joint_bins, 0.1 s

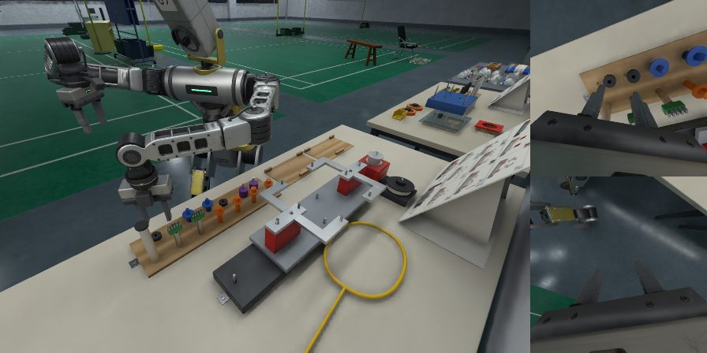R joints 109 68 -80 122 -69 109 -36, 330 -268 244, 0 0 -100, 100 9 0, 58. L joints 89 10 -91 67 -90 89 -99, 517 22 87, -1 0 -100, -40 92 0, 46. Torso joints 336. Base. Camera 909 400 559, -79 -17 -58, -21 98 1

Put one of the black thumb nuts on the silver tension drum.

128 128 128 128 128 128 128 134 125 123 127 120 126 125 121 107 128 128 128 128
